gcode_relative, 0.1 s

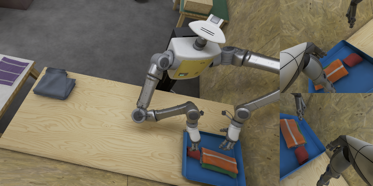R 578 -86 252, 13 -2 -99, 98 15 13, 104, tips 9 -10 133, 25 111 135, 7 113 135, -12 113 131. L 605 132 253, 14 -2 -99, -91 39 -13, 104, tips 9 10 133, 25 -110 136, 7 -113 135, -12 -113 131. Base. Camera 608 -498 1150, -41 13 -90, 14 99 8

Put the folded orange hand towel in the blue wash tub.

T1 G91 G1 X-0.4 Y0.6 Z0.1
T2 G91 G1 X0.4 Y0.0 Z-0.3
